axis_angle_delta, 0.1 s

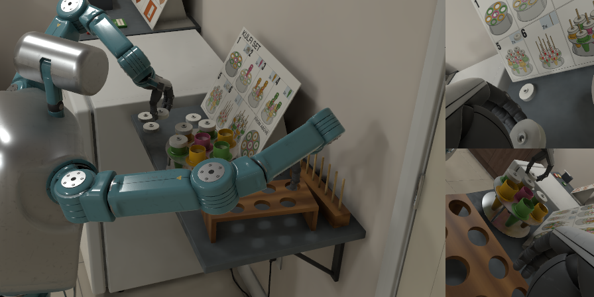R 630 -314 132, 0 0 -100, -3 100 0, 48, tips 15 15 124, 21 78 125, 4 78 125. L 504 155 113, 0 0 -100, -83 -56 0, 43, tips 15 -17 124, 21 -76 125, 4 -76 125. Base. Camera -169 -1404 1055, 42 74 -53, 88 -48 3

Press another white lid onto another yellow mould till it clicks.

right position: 0.0 0.0 0.0; gripper: 4.8; thumb: 0.0 -0.1 0.0; index: 0.0 -0.1 0.0
left position: 2.2 -3.7 3.4; rotation: 0.00 0.00 -1.00 2.7; gripper: 2.8; thumb: 0.1 -2.2 -0.5; index: -0.1 1.4 -0.3; middle: 0.0 0.9 -0.2
base: 0.0 0.0 0.0
